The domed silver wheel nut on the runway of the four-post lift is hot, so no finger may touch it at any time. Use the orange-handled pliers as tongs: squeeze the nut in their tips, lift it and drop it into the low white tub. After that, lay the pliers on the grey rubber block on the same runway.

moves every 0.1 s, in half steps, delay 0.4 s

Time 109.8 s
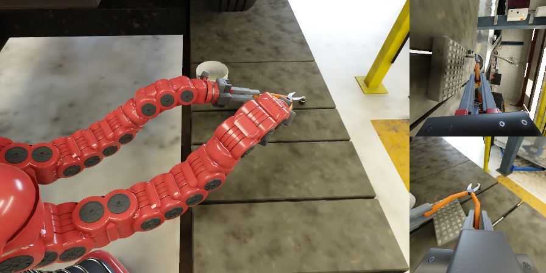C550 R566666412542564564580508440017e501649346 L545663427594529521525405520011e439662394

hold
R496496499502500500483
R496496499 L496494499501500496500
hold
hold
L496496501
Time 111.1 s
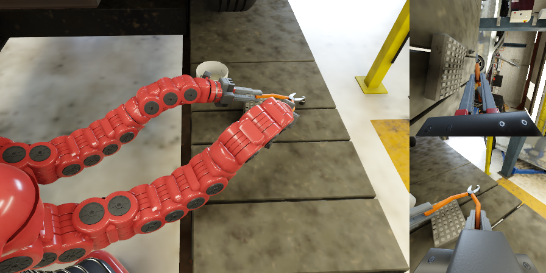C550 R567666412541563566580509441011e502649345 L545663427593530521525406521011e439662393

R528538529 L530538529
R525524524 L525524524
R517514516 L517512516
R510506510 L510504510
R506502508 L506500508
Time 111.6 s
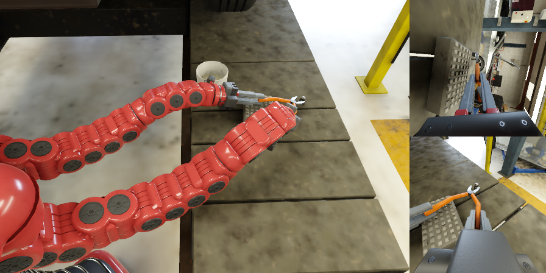C550 R572674416542563566580509441011e503650348 L550671432593529521524406522011e442663396

R505502507 L505500507
R501498506498502498500 L503498503502496500500
R495496503497504497500 L500496498502494500500
R489496502497508497500 L497494493504492501500
R485494503497510497500 L498492489504490501500
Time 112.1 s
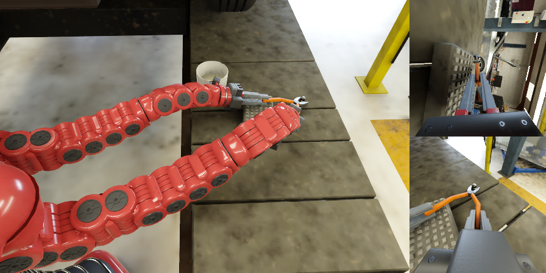C550 R575677419541563566580509441011e504645349 L554674434593529521525406522011e444658398

R485494505497510497500 L498496489504488501500
R484496509497510497500 L498496483504490501500
R483494511497508497500 L498492481
R484494509498506498500 L498492481502496502500e507496485
R490490508 L499488487
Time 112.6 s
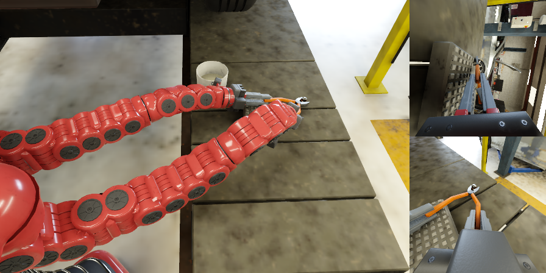C550 R575677419547563562576507436011e502649352 L555674434591530529525406522012e446650393

R492484508500504500500 L502480490e507544489
R490472508 L498468491e503542488
R486458507e496482509 L492456490e501538488
R481448504e497468503 L487446485e498524481
R478440497 L484440480
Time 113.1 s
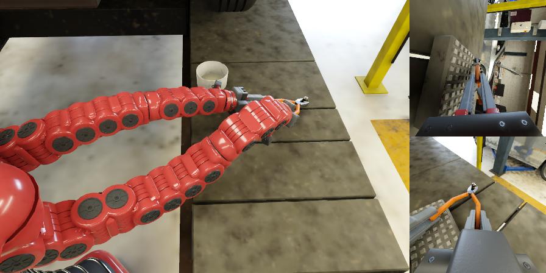C550 R574676419550564559574505433011e500651354 L555673432589532532526406522011e447644391

R479444495 L485442476
R479450495 L485448476
R484462498 L490460481
hold
hold
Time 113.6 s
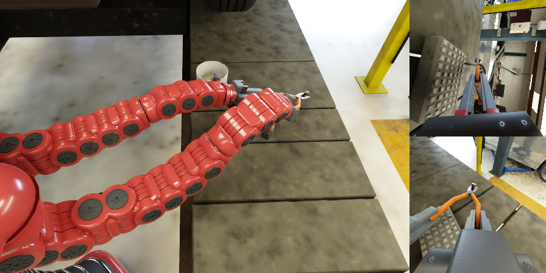C550 R572668418550564559574505432011e499646353 L553664431589532533526406522011e446649388

R492494506
hold
hold
R488494510 L494494492
R481494510500500500500 L489494495501502496500
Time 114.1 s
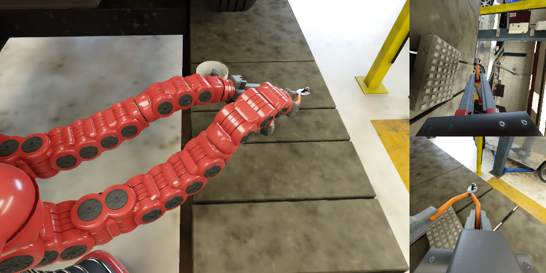C550 R571663417550564559574505432011e499644353 L552660430589532533526406522011e446648387

R474494515 L479494501
R465494517502498498500 L470494504501504494500
R456494521 L459494507
R446494523502498498500 L451492509
R435494526502498498500 L440492513501502494500
R424494530504498499500 L429494517501502494500
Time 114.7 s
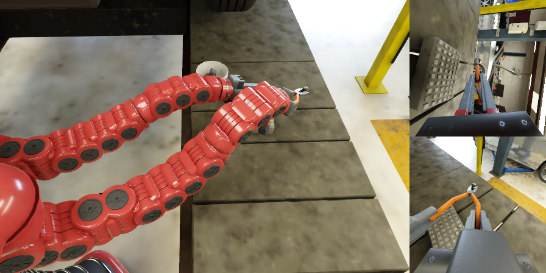C550 R568663418550563559574504433011e498645354 L549660431589532533525406522011e444653388

R416492535505498497500 L419492521504502493500
R408496535505500497500 L413494523504502493500
R401494539505498495500 L406494526504502493500
R399494539505498495500 L402494527504502491500
R395498540505498495500 L400498527504502493500
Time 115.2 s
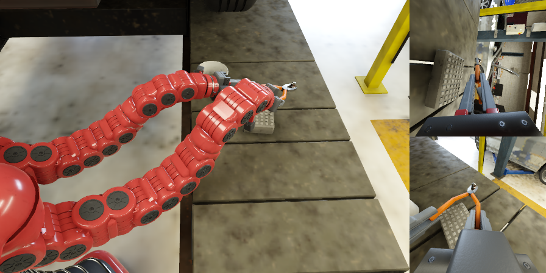C550 R557662422551561560574504433011e492653358 L538659435590529533523405520011e436665395

R395498540505498495500 L399498529504502491500
R395500540505498495500 L400502527504502491500
R395502540505498495500 L398502526504502493500
R395502540505498495500 L400504527504502493500
R395502538505498495500 L400504527506502493500
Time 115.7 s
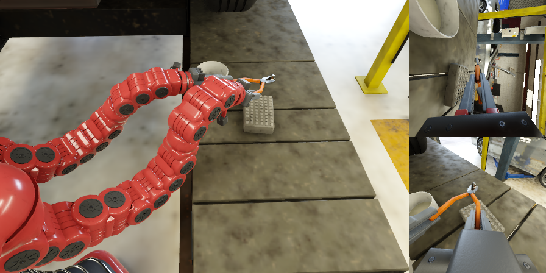C550 R538661429553557562575503433011e479661366 L519659442591524535519403516011e420675408

R397504538505498495500 L402506525504502493500e400526551
R399502539505498495500 L404504524504502493500e401524547
R401502537505498495500 L406506524504502493500
R404504536 L409506523503502495500
R406502536505498497500 L409506523503502495500
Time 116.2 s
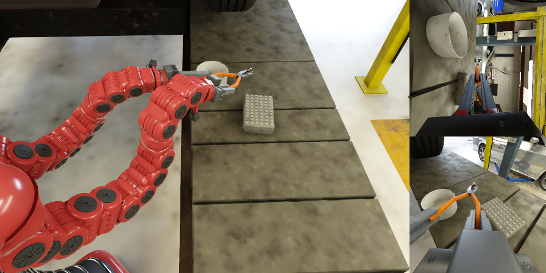C550 R520662435555553564575503434011e467667373 L501660448591519536515402513011e405680418

R406502534505498497500 L411506523503502495500
R415512532503498497500 L418514518503502495500
R426522528503498497500 L431526515501502494500
R446532521 L453536508
R469538511 L473540500
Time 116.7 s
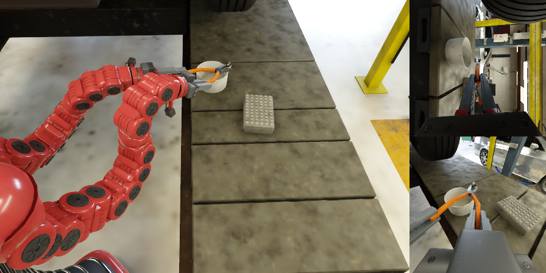C550 R500663443557549566575502434011e449673380 L481661455592515537512401510011e382685428

R487530503502494500500 L488532499500508498500
R500518500502488502500 L493520503498514498500
R505506497503482503500 L494508507498518498500
R507500497502482502500 L494502507498518498500
R505498497502486500500 L495500503498514498500
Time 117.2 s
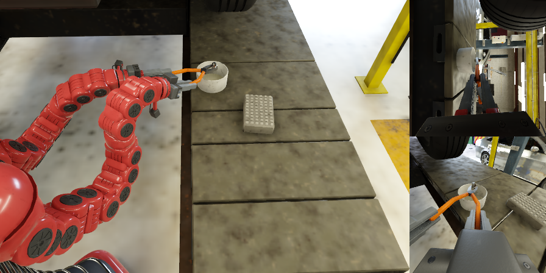C550 R491669446557547567576502435011e441679380 L471667459592512536510401509011e370690429

R500494498 L497496497
R494482501500504500500 L501484486500496500500
R485468503498514498500 L506470475502486500500
R480458506498522498500 L509460467504478501500e522458486
R478458507498524498500 L509460467504478501500e530462484
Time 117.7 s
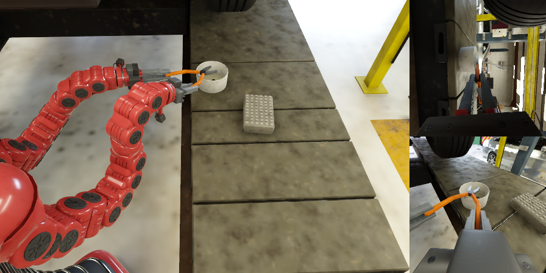C550 R492670446550547572581503441011e444681378 L470668461595512528510401509011e368691431

R483466504500518500500 L508468473502484500500
hold
hold
L502496492
hold
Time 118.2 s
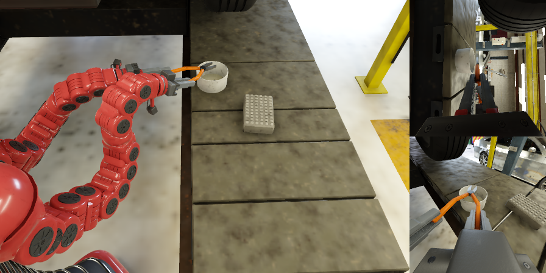C550 R489664447561547564572500431011e438675384 L472662457590513542510401509011e372685429

hold
L499498494500502500517
hold
hold
hold
hold
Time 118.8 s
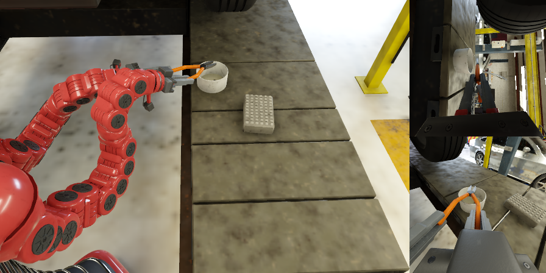C550 R489663447562547562571500429011e437674385 L472661457589513543510401510011e373684428

hold
L495496495
L473494492
R501496496 L447490488
R508498490 L428490494
R518500482 L423492505
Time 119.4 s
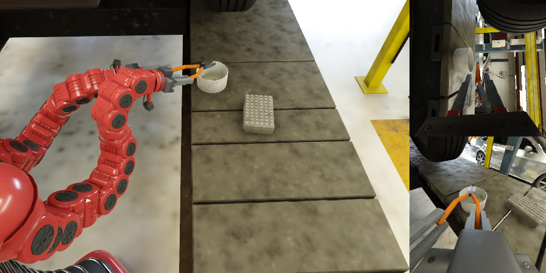C550 R489663447561548563571501430011e437674385 L472661456590513542510401510028e373684428

R534502469503502497500 L443494508
R550504458503504497500
R566506445503506495500
R578506436505508495500
R584506427506508493500
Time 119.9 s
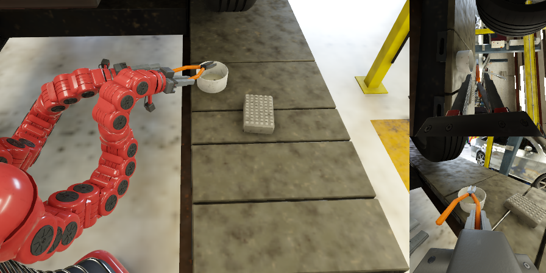C550 R491663445561547563571501430011e439674383 L460660456590513542510401509028e362684430

R587506423506510493500
R589510422506510493500
R591512422506512493500
R593510423506512493500
R591508424506510491500
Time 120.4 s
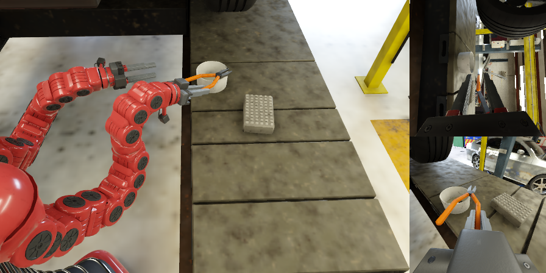C550 R505665434566543562568500427011e449679375 L459660456590513542510401509028e361684430

R591508424506510491500
R589514424506510493500
R579524430505508495500
R569534440505506495500 L498498498
R547542455
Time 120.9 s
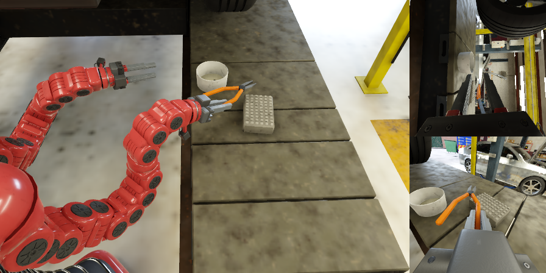C550 R523668419572538558563500422011e459685364 L459660456590513542510401510028e361684430

R529542472
R512538484
R504534493500502500500
R498520498
R498508500
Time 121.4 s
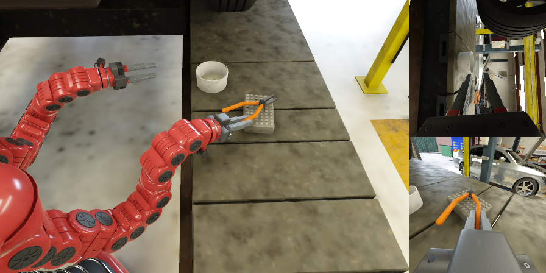C550 R536674409575535556560500420011e464692354 L459660456590513542510401509028e361684430

hold
hold
R498496498
hold
L498498498
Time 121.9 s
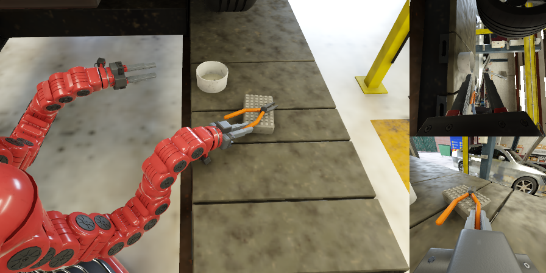C550 R537679408575535556559500419011e463696353 L459660456590513542510401510028e361684430

R501496496
hold
hold
R498496498
hold
hold
R498496500500500498519
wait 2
L498498498
hold
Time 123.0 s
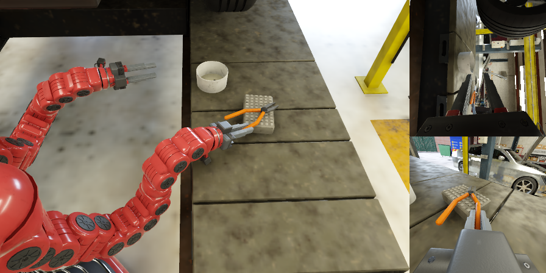C550 R537679408575535555559500419011e463696353 L459660456590513542510401510028e361684430

R496500501
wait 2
R490496498
R482488490
R469474481
R460458470
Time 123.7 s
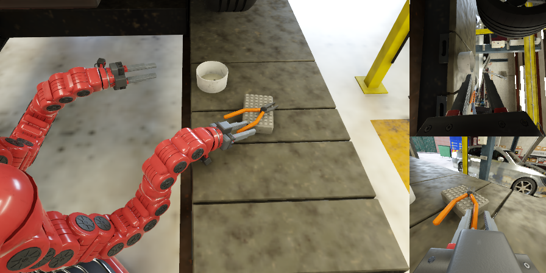C550 R537679408576534555559499419030e463696353 L459660456590513542510401509028e361684430

R451440462
R448428460
R451426462500500502500
R458432468
R471450475
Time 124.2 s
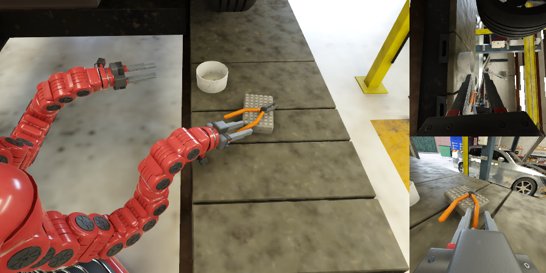C550 R533675405576534556559500420030e461694352 L459660456590513542510401510028e361684430

R483468484
hold
hold
hold
hold
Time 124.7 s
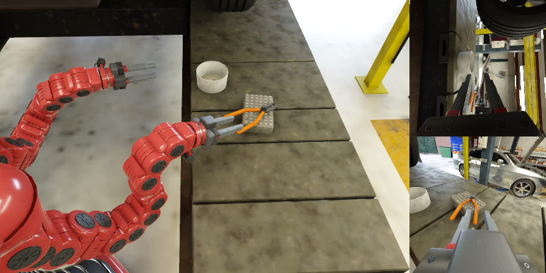C550 R524663399576534556559500420030e462686353 L459660456590513542510401510028e361684430

E501498
E512482
E532453
E556418
E576388
E587372
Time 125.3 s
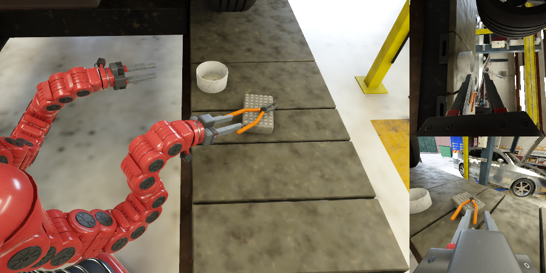C550 R524662398575535556559500420030e462685353 L459660456590513542510401510028e361684430

E586373
E573391
R497498498 E551425
hold
hold
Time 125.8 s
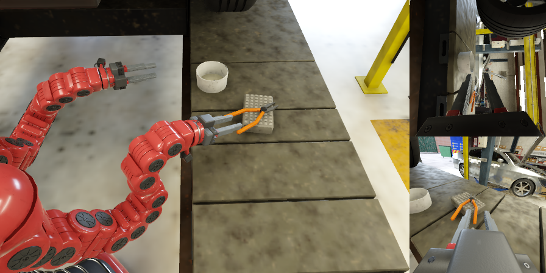C550 R524662398575535556559500420030e462685353 L459660456590513542510401510028e361684430

hold
hold
hold
hold
hold
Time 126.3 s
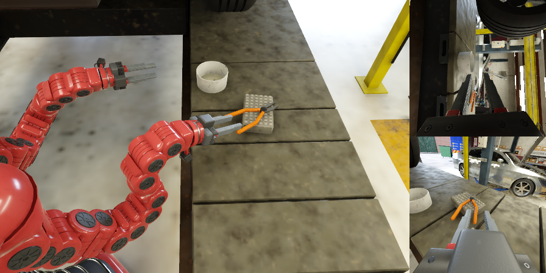C550 R524662398575535556559500420030e462685353 L459660456590513542510401510028e361684430

hold
hold
hold
hold
hold
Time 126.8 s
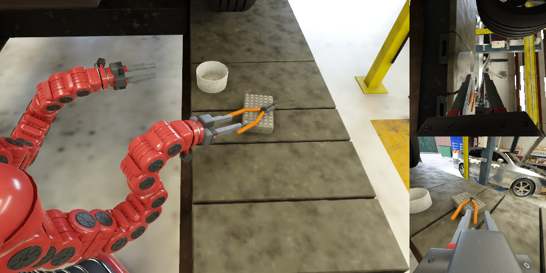C550 R524662398575535556559500420030e462685353 L459660456590513542510401510028e361684430

hold
hold
hold
hold
hold
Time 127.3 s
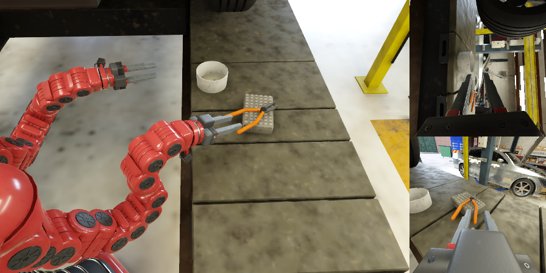C550 R524662398575535556559500420030e462685353 L459660456590513542510401510028e361684430

done
